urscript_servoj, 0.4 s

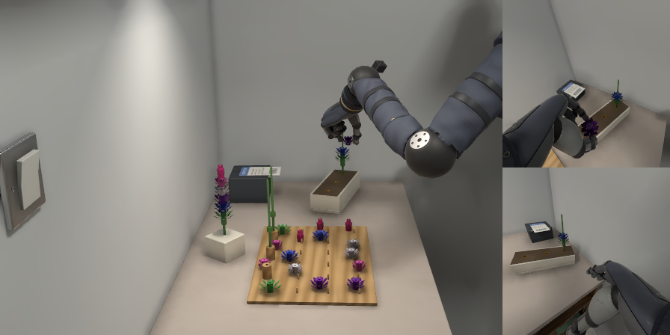R joints -33 18 -24 135 -30 -60 85, 335 -147 104, 34 37 -86, 78 -63 3, 96, tips 15 -12 123, 21 106 124, 4 106 125, -13 107 122, -28 104 102. L joints 37 31 -49 111 43 -65 47, 503 20 205, -13 -40 -91, -95 31 0, 19, tips 15 -23 124, 15 -69 125, 7 -44 63, -10 -42 56, -22 -42 51. Torso joints 773. Camera 115 1601 652, 36 -88 -30, -93 -37 -5
servoj([-0.5791, 0.3097, -0.4216, 2.3609, -0.5159, -1.0510, 1.4809]) # right
rq_move(0) # right
set_thumb([0.015, -0.012, 0.123]) # right
set_index([0.021, 0.106, 0.124]) # right
set_middle([0.004, 0.106, 0.125]) # right
set_ring([-0.013, 0.107, 0.122]) # right
set_little([-0.028, 0.104, 0.102]) # right
servoj([0.6413, 0.5413, -0.8522, 1.9333, 0.7511, -1.1429, 0.8141]) # left
rq_move(205) # left
set_thumb([0.015, -0.023, 0.124]) # left
set_index([0.015, -0.069, 0.125]) # left
set_middle([0.007, -0.044, 0.063]) # left
set_ring([-0.010, -0.042, 0.056]) # left
set_little([-0.022, -0.042, 0.051]) # left
set_torso([0.773])

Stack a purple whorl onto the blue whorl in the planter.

servoj([-0.5793, 0.3105, -0.4213, 2.3627, -0.5142, -1.0518, 1.4803]) # right
servoj([0.7854, 0.2716, -0.9299, 1.7363, 0.6434, -1.2198, 0.9036]) # left
rq_move(247) # left
set_thumb([0.016, -0.034, 0.122]) # left
set_index([0.017, -0.058, 0.123]) # left
set_ring([-0.011, -0.042, 0.056]) # left
set_little([-0.021, -0.042, 0.051]) # left
